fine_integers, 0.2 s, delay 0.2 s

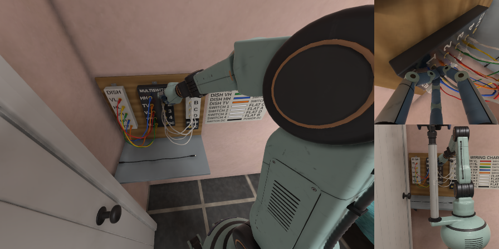R 595 52 1209, 76 32 -56, -60 69 -41, 0, tips 0 -1 142, 9 3 146, -9 3 146. Base. Head -25 43. Camera 48 175 1544, 66 -31 -69, -42 -91 0
59466,5186,120906,-9664,19382,-690,0,0,-120,14249,862,292,14639,-874,325,14616,0,0,0,-4338,7589

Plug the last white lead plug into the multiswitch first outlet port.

59226,5183,120903,-9646,19373,-721,2985,0,1253,13260,-2034,-1144,12235,1921,-1105,12313,0,0,0,-4337,7587
